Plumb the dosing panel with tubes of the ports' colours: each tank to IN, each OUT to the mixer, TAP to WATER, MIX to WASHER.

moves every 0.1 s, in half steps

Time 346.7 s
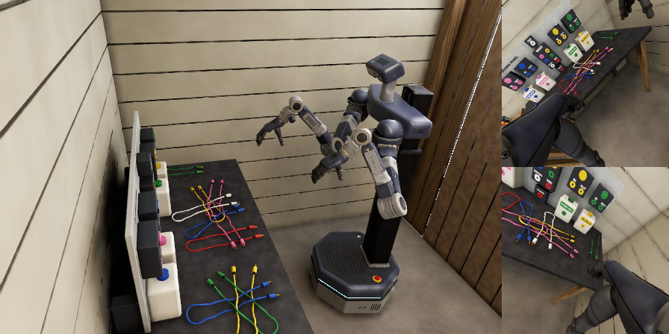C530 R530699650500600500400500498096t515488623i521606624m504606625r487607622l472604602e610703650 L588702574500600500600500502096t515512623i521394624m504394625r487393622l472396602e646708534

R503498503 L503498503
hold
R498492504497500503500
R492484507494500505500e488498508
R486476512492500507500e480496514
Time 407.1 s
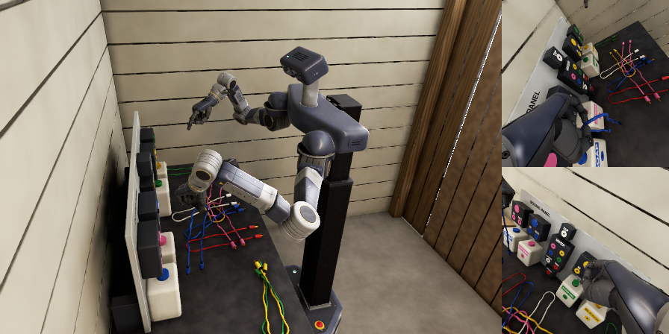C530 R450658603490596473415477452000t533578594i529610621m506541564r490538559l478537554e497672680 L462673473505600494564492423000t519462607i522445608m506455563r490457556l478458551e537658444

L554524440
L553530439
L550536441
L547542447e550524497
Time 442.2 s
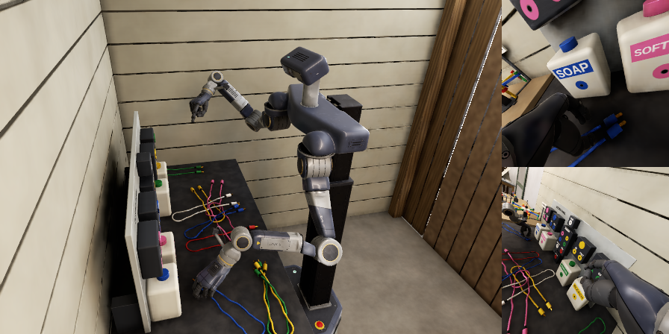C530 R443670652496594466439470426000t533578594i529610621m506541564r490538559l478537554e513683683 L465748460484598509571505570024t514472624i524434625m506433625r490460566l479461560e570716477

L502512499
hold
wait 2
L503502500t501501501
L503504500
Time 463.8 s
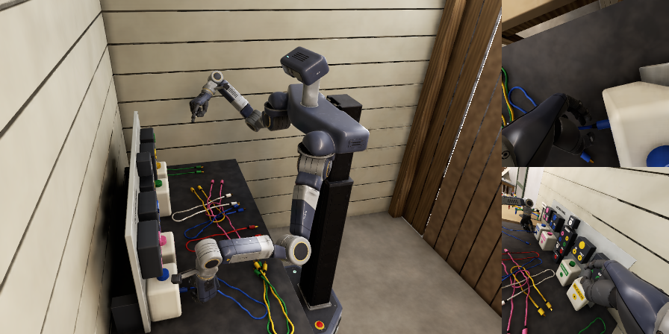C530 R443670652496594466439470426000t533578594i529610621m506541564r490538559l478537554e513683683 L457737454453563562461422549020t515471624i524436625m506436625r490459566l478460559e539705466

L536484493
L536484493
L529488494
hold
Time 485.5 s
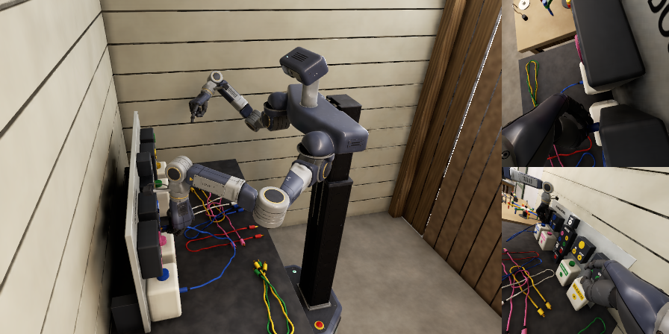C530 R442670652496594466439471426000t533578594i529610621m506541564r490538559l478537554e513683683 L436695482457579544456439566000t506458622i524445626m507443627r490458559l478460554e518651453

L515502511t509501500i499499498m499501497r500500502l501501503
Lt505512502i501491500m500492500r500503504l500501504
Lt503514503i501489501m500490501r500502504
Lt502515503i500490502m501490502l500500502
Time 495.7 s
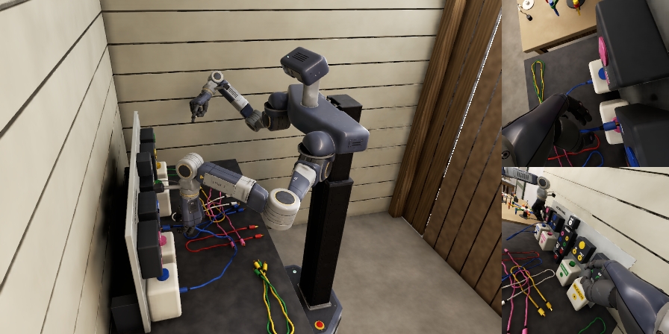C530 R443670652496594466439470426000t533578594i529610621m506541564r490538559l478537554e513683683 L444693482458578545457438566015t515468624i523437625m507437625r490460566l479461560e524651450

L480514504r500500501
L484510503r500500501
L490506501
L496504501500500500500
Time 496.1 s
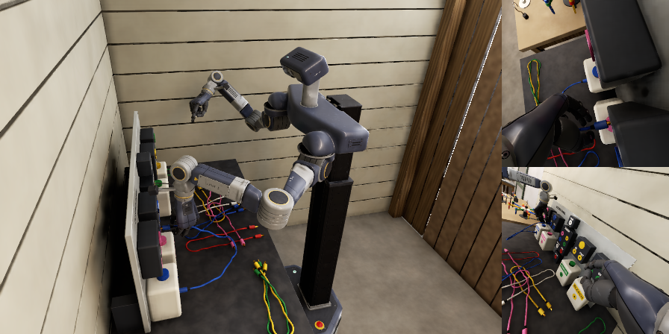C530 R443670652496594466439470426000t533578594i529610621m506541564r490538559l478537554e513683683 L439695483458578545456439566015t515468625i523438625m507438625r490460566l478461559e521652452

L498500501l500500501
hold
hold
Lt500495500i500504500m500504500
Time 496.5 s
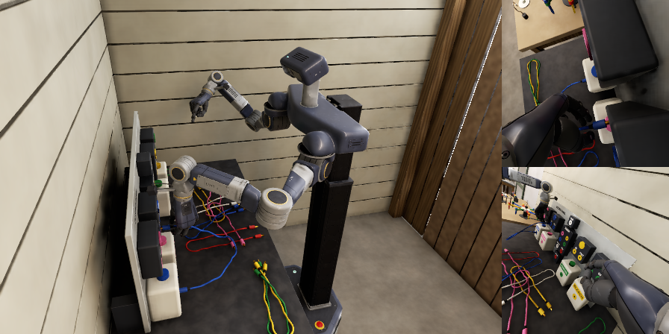C530 R443670652496594466439470426000t533578594i529610621m506541564r490538559l478537554e513683683 L439695483458579545456439566016t515468625i523438625m507438625r490460566l478461560e520652452

Lt500494500i500505500m500505500
Lt500494500i500505500m500505500
Lt500494500i500506500m500506500
Lt500499500i500506500m500506500
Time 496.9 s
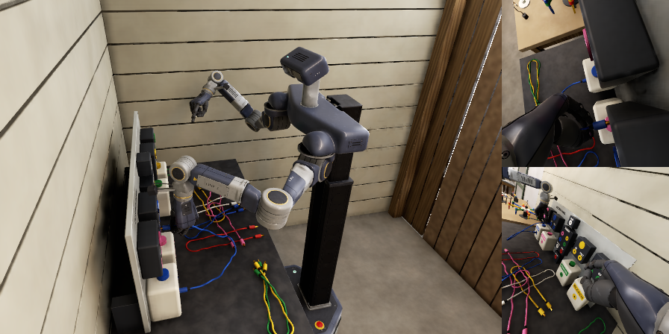C530 R443670652496594466439470426000t533578594i529610621m506541564r490538559l478537554e513683683 L439695483458579545456439566005t515463625i524444626m507442627r490460566l478461560e520652452

Li500506500m500507499
Li500501500m499508499
Lt500498499i500500499m499508498
L500500500t501489497i499506498m499506497r500500499l501500499
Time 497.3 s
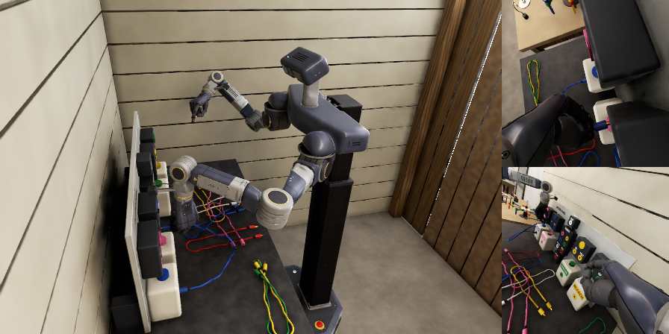C530 R443670652496594466439470426000t533578594i529610621m506541564r490538559l478537554e513683683 L439695483458579545456439566004t515466626i524446626m506446627r490460566l478461560e520652452

Lt503474490i497513495m499511493r500500497l501500498
Lt505462482i495518492m498517489l501500497
Lt505459479i495519491m498519488r500500497
Lt504465483i495516493m498516490r500500497l501500497
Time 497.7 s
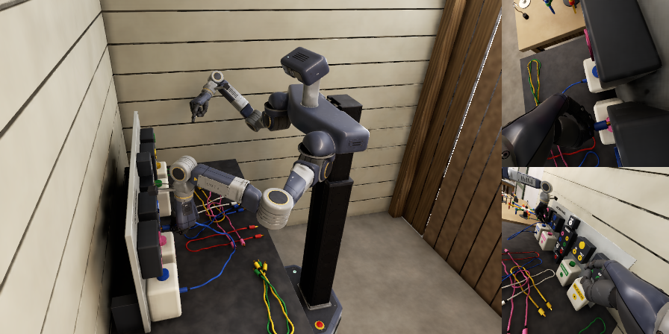C530 R443670652496594466439470426000t533578594i529610621m506541564r490538559l478537554e513683683 L439695483458579545456439566000t515463625i526449625m508446626r490460564l479461557e520652452

Lt503470487i495512495m497514492r500500497
Lt502476490i497511495m498511494r500500497l500500498
Lt503481494i499508497m501509496r500499498l500499498
Lt503487496i499505498m504506497l500499499
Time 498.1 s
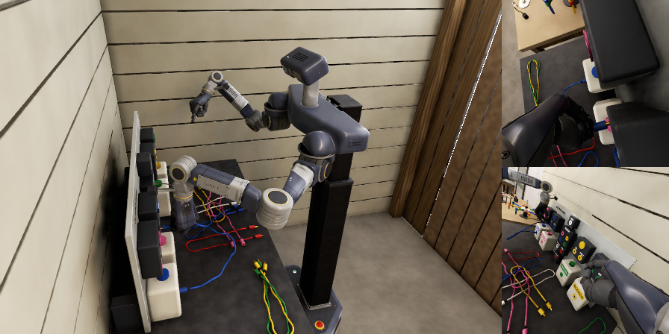C530 R443670652496594466439470426000t533578594i529610621m506541564r490538559l478537554e513683683 L439695483458579545456439566001t514464625i523449626m506446626r490460560l479460554e520652452

Lt502489497i500504499m501505498r500499500l500499501
Lm500506497r500499502l500500502
hold
L497500500
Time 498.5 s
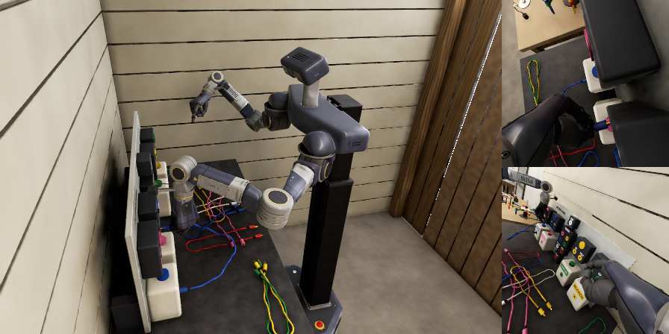C530 R443670652496594466439470426000t533578594i529610621m506541564r490538559l478537554e513683683 L439695483458579545456439566002t515464626i524449626m507445627r490459561l479460556e520652452

L493498498
L487496498
L483496496
L482496497e488490508
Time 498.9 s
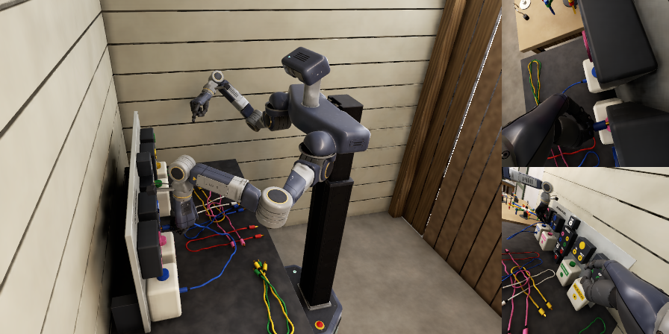C530 R443670652496594466439470426000t533578594i529610621m506541564r490538559l478537554e513683683 L439695483459579545456439566002t514464625i524449626m507445626r490459562l479460556e519652453

hold
L485500497500500503500
hold
hold
L479502497
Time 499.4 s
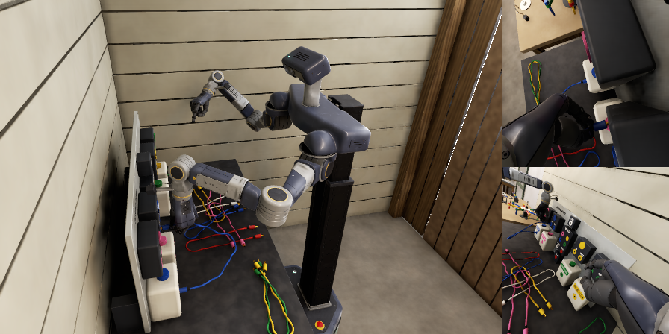C530 R443670652496594466439470426000t533578594i529610621m506541564r490538559l478537554e513683683 L439695483459579545456439566002t514464625i524448626m507446626r490459562l479460556e519651453

L474504494
L471504493
L468504493
L466504495
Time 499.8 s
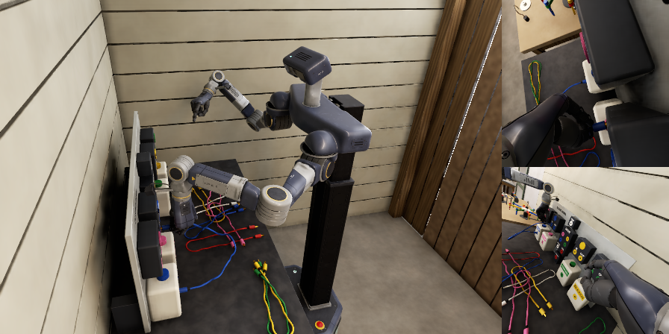C530 R444670652495594466439470426000t533578594i529610621m506541564r490538559l478537554e513683683 L439695482460579546456440566002t513464625i524448626m507445626r490459562l479460556e518651454

hold
hold
L465502496
L459504495
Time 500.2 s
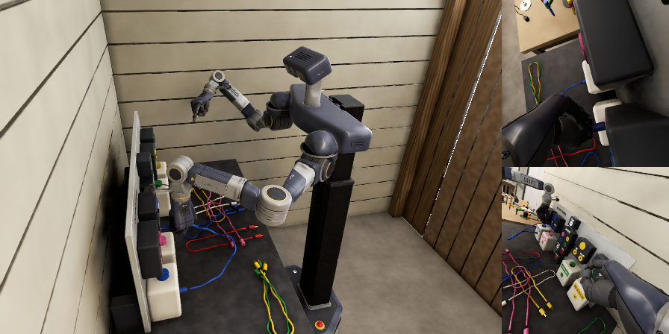C530 R444670652495594466439470426000t533578594i529610621m506541564r490538559l478537554e513683683 L437695482459579545456439566003t511463625i524446627m507445626r490459562l479460556e517651454

L460504500
L470504505
Lt513489498i497509497m499509497
hold
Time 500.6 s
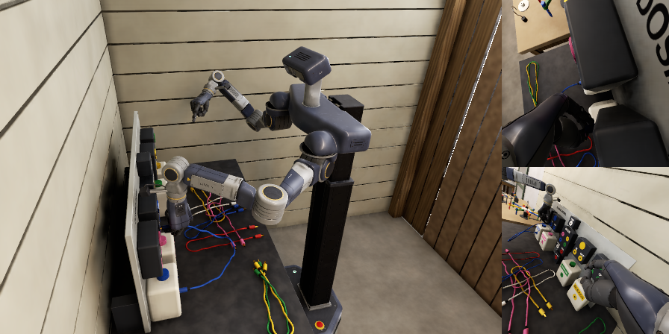C530 R444670652496594466439470426000t533578594i529610621m506541564r490538559l478537554e513683683 L435695481459579545456439566001t503461623i525445627m507444627r490459562l479460556e515651455

L474504504t513487497i497510496m499510496
hold
Lt513485497i497512496m499511495r500500499
L478504505t514484496m499512495l500500499
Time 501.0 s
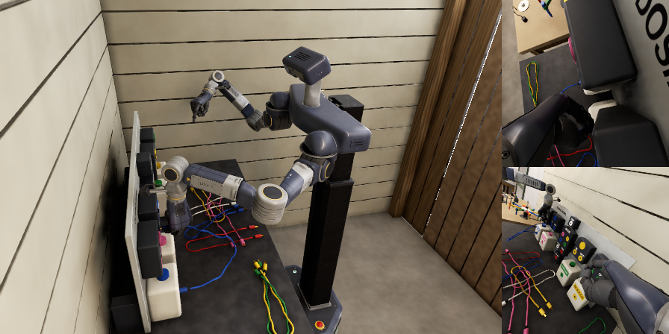C530 R444670652496594466439470426000t533578594i529610621m506541564r490538559l478537554e513683683 L435695481460579545456440566001t502460623i525445627m507443627r490459562l479460556e515651455

L487504506
L497504508t514482495i496514495m499514494
L508504512t513481494
L519504513t513480494r500500499
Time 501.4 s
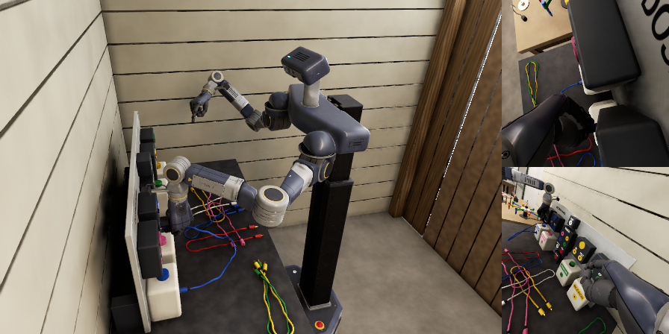C530 R443670652496594466439470426000t533578594i529610621m506541564r490538559l478537554e513683683 L435695481458579545456439566001t504460623i525445627m507444627r490459561l478460555e517651454

L520502514t512486496i497509496m499509495r500500501l501500501
L516502513t510494499i498503498m499505497r500500502l500500502
Lt507508500i499491499m500493498l500500503e503496500
L509502511t506509500i500488500m500491498r500500502l500500502
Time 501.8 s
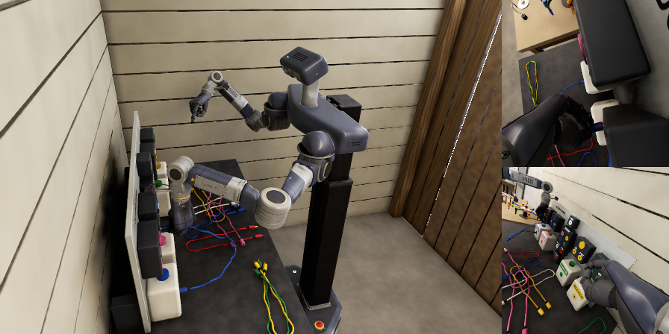C530 R443670652496594466439470426000t533578594i529610621m506541564r490538559l478537554e513683683 L437695482457579545457439566004t512463625i524444626m507443626r490459562l478460557e519651452

Lt504510499i499490498m499490498r500500502l500500502
Lt502506500i499495499
Lt500501500i499500499m499499500r500500502
Ll501501501
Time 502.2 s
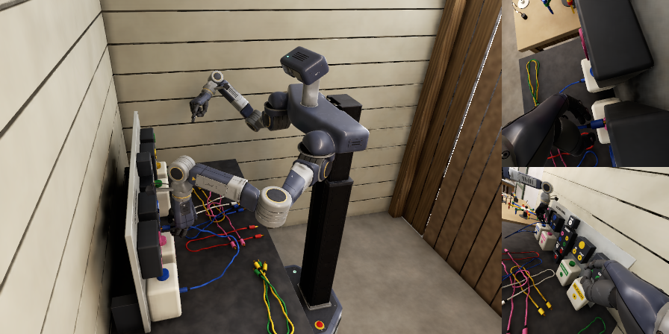C530 R443670652496594466439470426000t533578594i529610621m506541564r490538559l478537554e513683683 L438696483458579545457439566023t516472624i523434625m506434624r490459564l478460559e519651452

L507496496m500502501r500501501
L516492497r500501501
L526486496
L536482496
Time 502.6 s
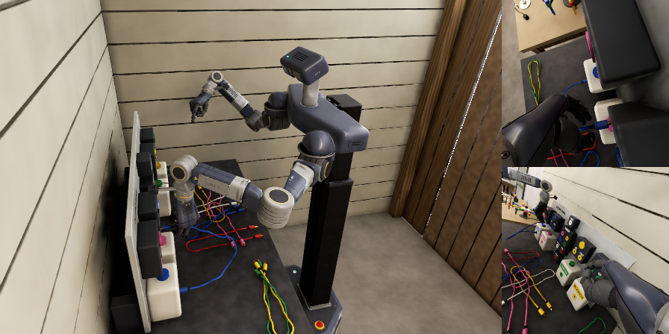C530 R443670652496594466439470426000t533578594i529610621m506541564r490538559l478537554e513683683 L441694483458579545457439566020t515471624i523435625m506436625r490460566l479461560e522651451

L534482494
L527486495
L516492497
hold
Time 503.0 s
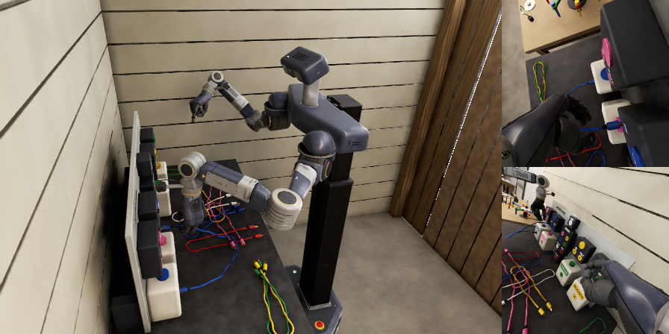C530 R443670652496594466439470426000t533578594i529610621m506541564r490538559l478537554e513683683 L446691482458579545457439566020t515471624i523435625m506436625r490460566l479461560e526650449

hold
hold
hold
L497502500t500497499m500502499
